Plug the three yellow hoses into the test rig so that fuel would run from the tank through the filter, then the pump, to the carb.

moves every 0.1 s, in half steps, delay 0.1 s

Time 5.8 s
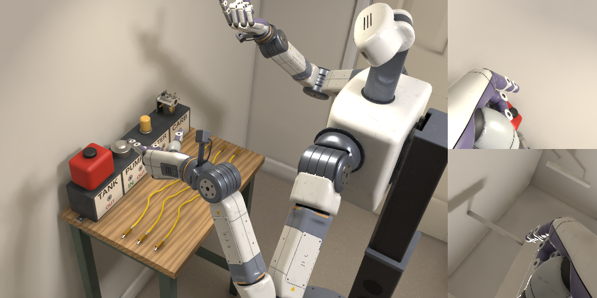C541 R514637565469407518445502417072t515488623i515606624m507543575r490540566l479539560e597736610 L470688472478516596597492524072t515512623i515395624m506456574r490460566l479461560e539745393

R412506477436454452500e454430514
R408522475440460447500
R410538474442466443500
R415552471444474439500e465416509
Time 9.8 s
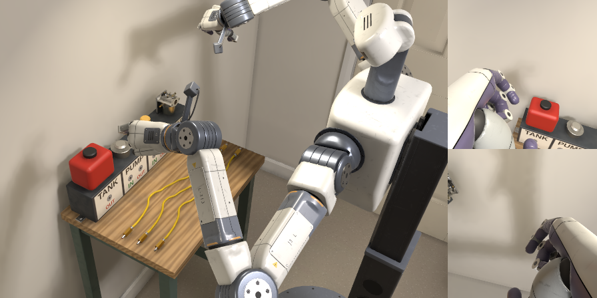C541 R508682586533575557413500549029t516515609i516576608m507543575r490540566l479539560e583637592 L464689478487572568599513505029t516485609i516424608m506456574r490460566l479461560e521710383

R495510503t501509499i501495500 L477498523443514509500t501491499i501505500
R493510504t501508499i501495500 L478498525443514509500t501492499i501505499
R493510504t500502498i501494497m500500499r500500499l500500499 L478498525445514508500t500502499r500500499l500500499
R493510504t499497500i500497500r500500499 L478498525445514511500t500494497i502512495m500500498r500500497l500500498e476388547
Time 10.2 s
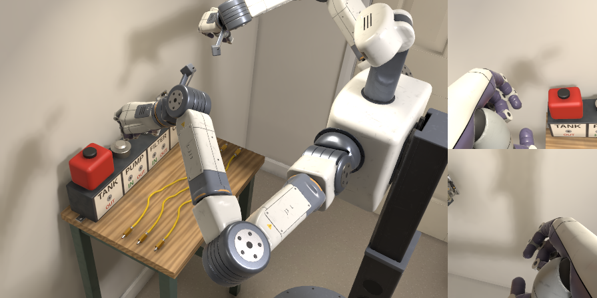C541 R507684586533575557413500549013t517527607i517567608m507543575r490540566l479539560e582638592 L459690481487593534598518487014t517473607i517433608m506456574r490460566l479461560e515682386

R493510504t500500501r500499500 L477498523445514511500t499500500i500502500m500500501r500501500l500501500
R492508506t501502501r500500501 L477498523445512511500t500498501m500500501r500500501
R491508504t501504500i500499500m500500501 L477498523445512511500t500499500i499499501m500500501l500500501
R491508504t501510495i502490495m500500499r500501498l500500499 L478498525446514510500t502490496i502510496m500500497r500499498l500499498
